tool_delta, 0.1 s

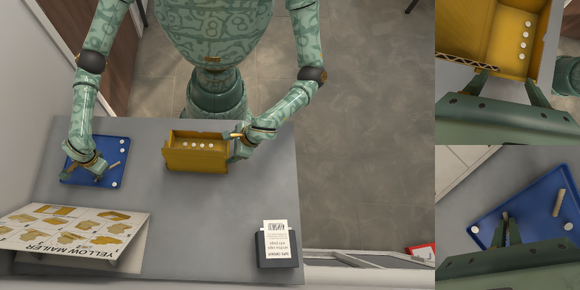R -436 1011 293, -8 98 -16, -90 0 44, 9. L 37 952 368, -44 90 3, 7 0 100, 79. Base. Camera 1029, -1 93 37, 100 1 0

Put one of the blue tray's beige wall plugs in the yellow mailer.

R486490475501500497492 L496501510499498499501 B500500500
